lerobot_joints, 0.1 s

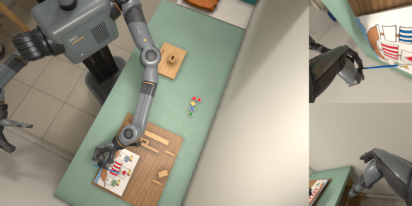R joints -48 7 65 134 -99 52 -139, 283 -505 911, 82 29 -49, 33 -94 -1, 96, tips 17 -13 122, 29 106 123, 6 107 125, -18 107 121. L joints 75 5 -78 45 -24 38 -20, 598 -319 862, 51 -85 -6, 78 43 46, 0, tips 17 -38 107, 24 -50 109, 6 -44 69, -13 -41 61. Torso joints 505. Camera 675 -83 1654, -19 17 -97, 63 78 1
{"right_j1.pos": -47.7, "right_j2.pos": 6.9, "right_j3.pos": 65.0, "right_j4.pos": 134.3, "right_j5.pos": -98.8, "right_j6.pos": 52.2, "right_j7.pos": -139.5, "right_grip.pos": 100, "right_thumb_x.pos": 16.8, "right_thumb_y.pos": -12.7, "right_thumb_z.pos": 121.9, "right_index_x.pos": 29.1, "right_index_y.pos": 105.9, "right_index_z.pos": 123.5, "right_middle_x.pos": 5.6, "right_middle_y.pos": 107.0, "right_middle_z.pos": 124.6, "right_ring_x.pos": -18.0, "right_ring_y.pos": 106.8, "right_ring_z.pos": 121.1, "left_j1.pos": 74.5, "left_j2.pos": 5.4, "left_j3.pos": -78.3, "left_j4.pos": 45.0, "left_j5.pos": -23.6, "left_j6.pos": 37.9, "left_j7.pos": -19.7, "left_grip.pos": 0, "left_thumb_x.pos": 17.0, "left_thumb_y.pos": -37.8, "left_thumb_z.pos": 107.1, "left_index_x.pos": 24.2, "left_index_y.pos": -50.1, "left_index_z.pos": 108.9, "left_middle_x.pos": 5.6, "left_middle_y.pos": -43.8, "left_middle_z.pos": 69.1, "left_ring_x.pos": -13.3, "left_ring_y.pos": -41.0, "left_ring_z.pos": 61.5, "t1.pos": 504.9}

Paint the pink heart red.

{"right_j1.pos": -47.7, "right_j2.pos": 6.9, "right_j3.pos": 65.0, "right_j4.pos": 134.3, "right_j5.pos": -98.8, "right_j6.pos": 52.3, "right_j7.pos": -139.5, "right_grip.pos": 100, "right_thumb_x.pos": 16.8, "right_thumb_y.pos": -12.7, "right_thumb_z.pos": 121.9, "right_index_x.pos": 29.1, "right_index_y.pos": 105.9, "right_index_z.pos": 123.5, "right_middle_x.pos": 5.6, "right_middle_y.pos": 107.0, "right_middle_z.pos": 124.6, "right_ring_x.pos": -18.0, "right_ring_y.pos": 106.8, "right_ring_z.pos": 121.1, "left_j1.pos": 74.1, "left_j2.pos": 4.9, "left_j3.pos": -78.3, "left_j4.pos": 44.9, "left_j5.pos": -23.7, "left_j6.pos": 37.4, "left_j7.pos": -20.0, "left_grip.pos": 0, "left_thumb_x.pos": 18.2, "left_thumb_y.pos": -40.8, "left_thumb_z.pos": 106.1, "left_index_x.pos": 24.1, "left_index_y.pos": -46.1, "left_index_z.pos": 105.9, "left_middle_x.pos": 5.6, "left_middle_y.pos": -44.0, "left_middle_z.pos": 69.3, "left_ring_x.pos": -13.4, "left_ring_y.pos": -40.8, "left_ring_z.pos": 61.7, "t1.pos": 504.9}
